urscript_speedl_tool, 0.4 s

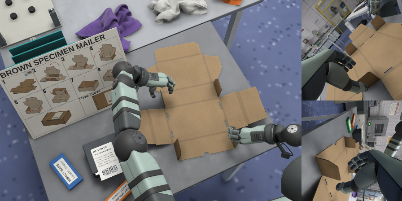R 279 1197 397, -29 80 53, -94 -14 -31, 46, tips 13 4 105, 17 65 105, 4 61 105, -11 61 102. L 24 1195 549, 21 97 -9, -95 19 -23, 49, tips 12 -2 105, 17 -64 105, 4 -64 105, -11 -64 102. Base. Camera 1287, -2 92 40, 100 2 0

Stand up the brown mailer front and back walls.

speedl(in_tool([0.001, 0.000, 0.000, 0.00, 0.00, 0.00]), a=5) # right
rq_move(180) # right
set_thumb([0.000, 0.033, 0.000]) # right
set_index([0.000, -0.010, 0.000]) # right
set_middle([0.000, 0.000, 0.001]) # right
set_ring([0.000, 0.000, 0.000]) # right
speedl(in_tool([0.000, 0.004, -0.002, 0.00, 0.00, 0.00]), a=5) # left
rq_move(165) # left
set_thumb([0.000, -0.029, 0.000]) # left
set_index([0.000, 0.007, 0.000]) # left
set_middle([0.000, 0.007, 0.000]) # left
set_ring([0.000, 0.006, 0.000]) # left
set_base([0.000, 0.000, 0.000])
